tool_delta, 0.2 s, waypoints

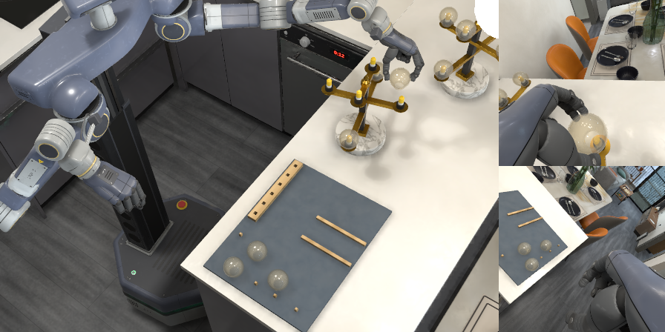R -372 1203 800, 0 100 0, 94 0 -35, 24, tips 15 20 125, 15 74 126, 6 44 75, -10 40 66, -21 40 59. L 327 1302 1252, -1 95 -30, -100 1 4, 53, tips 15 -10 124, 24 -79 125, 6 -78 125, -10 -42 56, -22 -42 51. Base. Camera 1614, -6 80 59, 100 8 0

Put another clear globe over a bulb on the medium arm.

R500500500500500500500t501501500i499500500m500500500r500499500l500500500 L494495522499501500485t501484499i499508500m500507499r500500500l500500500 B500500500
